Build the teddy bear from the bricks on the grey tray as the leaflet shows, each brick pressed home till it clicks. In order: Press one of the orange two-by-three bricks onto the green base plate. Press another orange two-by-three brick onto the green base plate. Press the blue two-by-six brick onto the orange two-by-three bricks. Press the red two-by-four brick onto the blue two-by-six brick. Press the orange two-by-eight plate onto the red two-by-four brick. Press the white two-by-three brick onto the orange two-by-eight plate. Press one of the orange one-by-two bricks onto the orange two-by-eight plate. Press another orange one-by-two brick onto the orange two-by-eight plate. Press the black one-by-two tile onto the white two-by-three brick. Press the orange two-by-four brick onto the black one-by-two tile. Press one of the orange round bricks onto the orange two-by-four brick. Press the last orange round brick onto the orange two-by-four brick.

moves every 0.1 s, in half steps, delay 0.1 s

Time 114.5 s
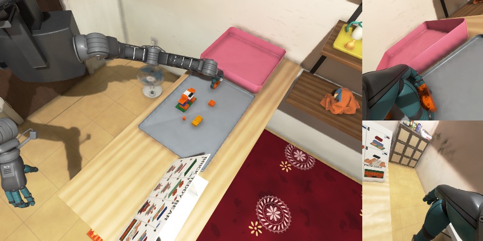C556 R382692308500600500519500402096t515488623i521606624m504606625r487607622e291659361 L569743483501600501438501422061t515491624i524415625m506415625r490459566e471711502

Lt504457488i498521498m499521495r500500497
Lt504456487i498524497m499524494r500500497
hold
Lt503459488i499523496m500523494r500500497
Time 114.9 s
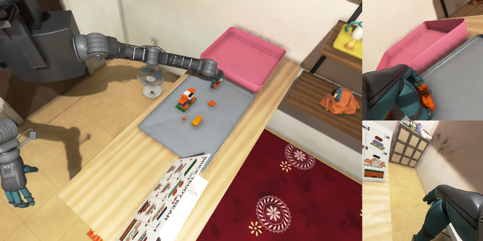C556 R382692308500600500519500402096t515488623i521606624m504606625r487607622e291659361 L569743483501600501438501422057t515488625i523416625m506416625r490459562e471711502

Lt502463490i499520497m500521495
Lt502469493i499516498m500517496r500499497
Lt501473495i499513499m500514497e498518484
L500502498t501476496i499512499m500513498r500499498e493536466
Lt501477496i499511499m500512498r500499498e493546452
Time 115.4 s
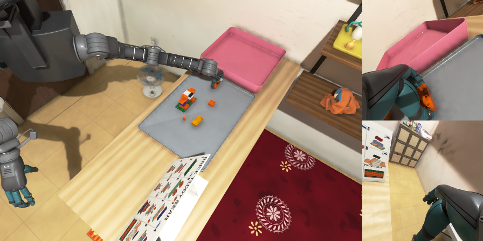C556 R382692308500600500519500402096t515488623i521606624m504606625r487607622e291659361 L569742483501600501438501422058t515489624i523416625m506416625r490459558e471712502

Lt501478497e493542448
Lt501474496i499513499m500514498r500499499e493540446
Lt502469494i499516499m500516497e493536442
L498502498t502466492i499517498m499518496e495532440
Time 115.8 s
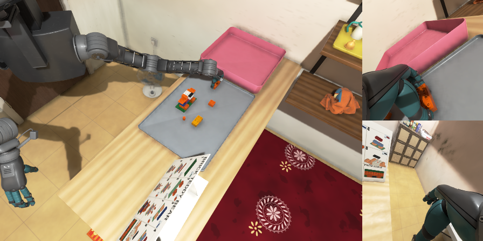C556 R382692308500600500519500402096t515488623i521606624m504606625r487607622e291659361 L569742483501600500438501421058t515489624i523416625m506416625r490457556e469720492

L500502496t502464492i499518498e494526438
Le494522436
Le496518434
Lt502466492i499517498e496514432
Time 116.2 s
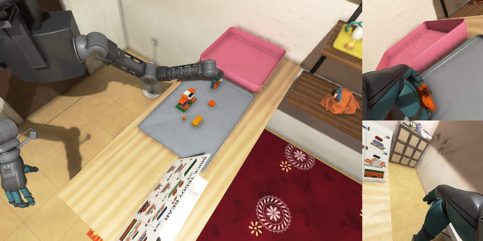C556 R382692308500600500519500402096t515488623i521606624m504606625r487607622e291659361 L569742483501600500438501421058t515489624i523416625m506416625r490457555e468726480

L498502498t502467493i499516498m500517496e496510432
Le498506432
L500502498t502469494i499515498m500516497e498500430
L500500498t502470495e500494430
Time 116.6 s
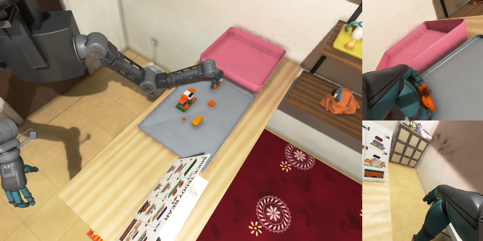C556 R382692308500600500519500402096t515488623i521606624m504606625r487607622e291659361 L569742483501600500438501421058t515489624i523416625m506416625r490457555e467728466

L500500496t502471495i499514499m500515497e500488430
Le502484430
Lt502471495e502480432
Le504474434
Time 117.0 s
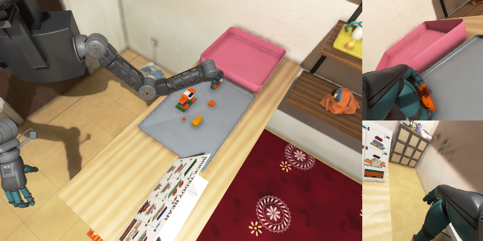C556 R382692308500600500519500402096t515488623i521606624m504606625r487607622e291659361 L569743483501600500438501421058t515489624i523416625m506416625r490457555e467726452

Lt502469494i499515499m500516497e504470436
L500500498e506464438
L500498498e507460442
L500484498e509464458
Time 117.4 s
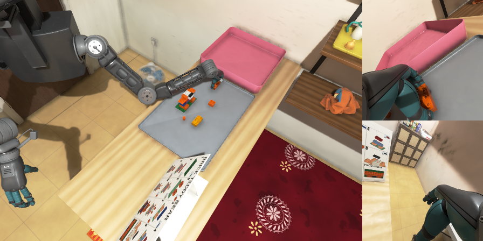C556 R382692308500600500519500402096t515488623i521606624m504606625r487607622e291659361 L569743483501600500438501421058t515489624i523416625m506416625r490457555e468720439

L500464500
L498438500502502500500
L494418496
L480410482500500500500
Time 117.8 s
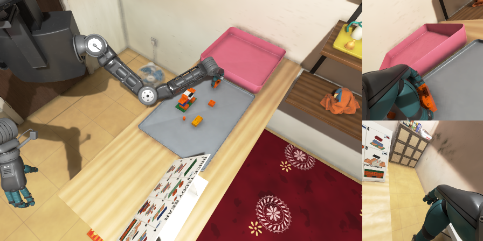C556 R381692308500600500519500402096t515488623i521606624m504606625r487607622e291659361 L569736482501600501438501422058t515489624i524416626m507416625r490457555e470714433

L461414467
L441432451
L427450442t503468494i499515498m499516497
L418468436500498502500
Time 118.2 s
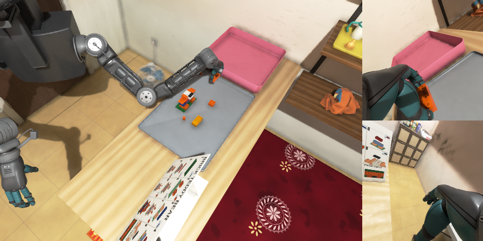C556 R382692308500600500519500402096t515488623i521606624m504606625r487607622e291659361 L562720477501600501438501421058t515489624i524416626m507416625r490457555e469712428

L414478434
L412486432
L412490432
L414496434
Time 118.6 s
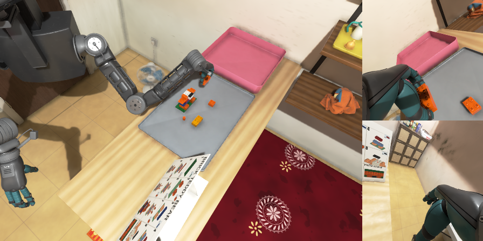C556 R382692308500600500519500402096t515488623i521606624m504606625r487607622e291659361 L545714464501600501439501421058t515489624i524417625m506417625r490457555e457716418

L416498436500498502500
L427504442
L439508453
L459516469
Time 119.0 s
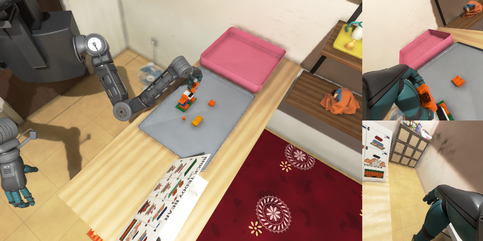C556 R381692308500600500519500402096t515488623i521606624m504606625r487607622e291659361 L529713451501600501439501421058t515489624i524417625m506417625r490457555e443720411

L476522481
L488518490
hold
L500502500
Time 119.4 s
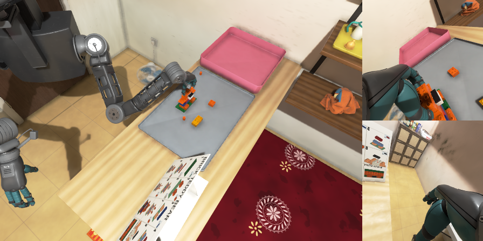C556 R381692308500600500519500402096t515488623i521606624m504606625r487607622e291659361 L522717446501600501439501421058t515489624i524417625m506417625r490457555e435723410

hold
hold
L500504504
L502508506500498502500
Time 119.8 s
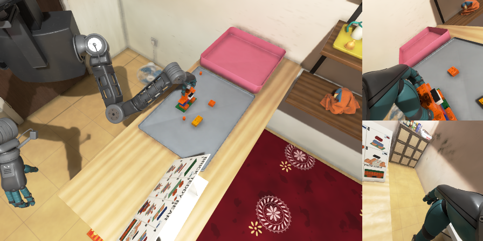C556 R382692308500600500519500402096t515488623i521606624m504606625r487607622e291659361 L522717446500600501439501420058t515489624i524417625m506417625r490457555e435723410

L502510504
L502510502t502469494
L500508500
L498508500
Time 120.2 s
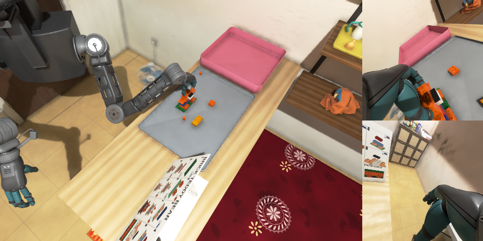C556 R382692308500600500519500402096t515488623i521606624m504606625r487607622e291659361 L523719447500600501440500420058t515489624i524417625m506417625r490457555e435723410

hold
hold
hold
L500504496500502502500
L500504494
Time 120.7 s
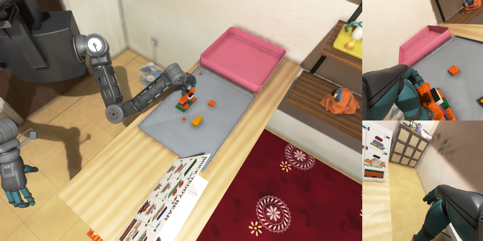C556 R382692308500600500519500402096t515488623i521606624m504606625r487607622e291659361 L523719447500600501440501420058t515489624i523417625m506417625r490457555e434723410

hold
L500506498
L500506500
L498504502
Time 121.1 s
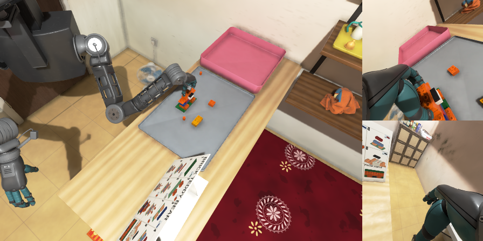C556 R382692308500600500519500402096t515488623i521606624m504606625r487607622e291659361 L523719447500600501440501420058t515489624i523417625m506417625r490457555e435723410

L496504500
Lt501470494i500514499m500515497
L496504496
hold
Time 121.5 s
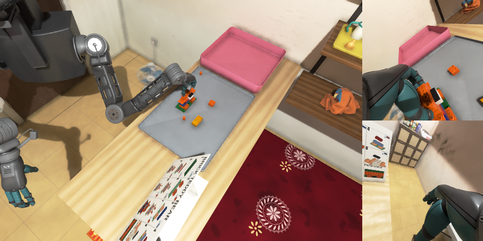C556 R382692308500600500519500402096t515488623i521606624m504606625r487607622e291659361 L523719447500600501440500420058t515489624i524417625m506417625r490457555e434723410

L498504496
L500504498
hold
hold
L504504498
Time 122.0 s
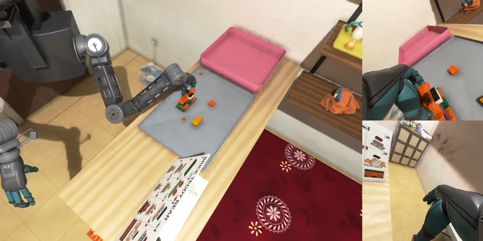C556 R382692308500600500519500402096t515488623i521606624m504606625r487607622e291659361 L522719447500600501440501420058t515489624i524416625m506416626r490457555e434723410

L506504498500498502500
hold
L500506502t503471495i499513499m499514497
L496506504
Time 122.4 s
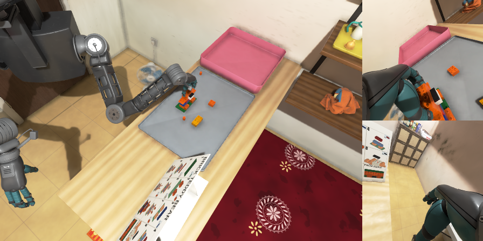C556 R382692308500600500519500402096t515488623i521606624m504606625r487607622e291659361 L523719446499600501440500420058t514489624i524417625m506417625r490457555e435723410

L494506502
hold
L496504496
L498504494t503470494m500515497
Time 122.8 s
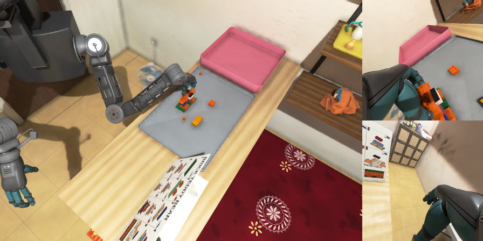C556 R382692308500600500519500402096t515488623i521606624m504606625r487607622e291659361 L523719447499600501440500420058t515489624i524417625m506417625r490457555e435723410

L500504494
L504504496t502469494i499515499
L504504498
L500506500
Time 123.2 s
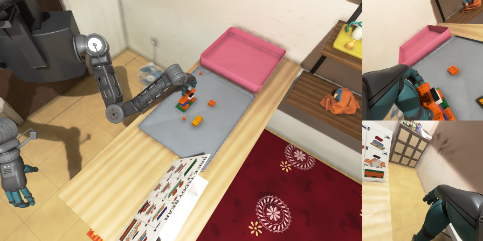C556 R382692308500600500519500402096t515488623i521606624m504606625r487607622e291659361 L523719446499600501441501420058t515489624i524416625m506417625r490457555e435723410

L496506502
hold
hold
hold
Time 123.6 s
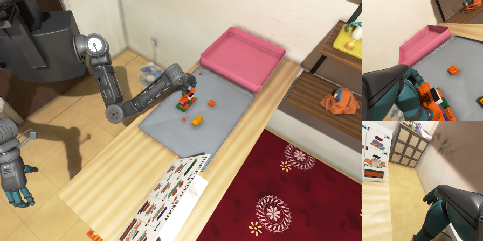C556 R382692308500600500519500402096t515488623i521606624m504606625r487607622e291659361 L523719447499600501440500420058t515489624i524417625m506417625r490457555e435723410

L498514500
L496522500
L494528498498500502500
L494532498498500504500
L492536496498502506500
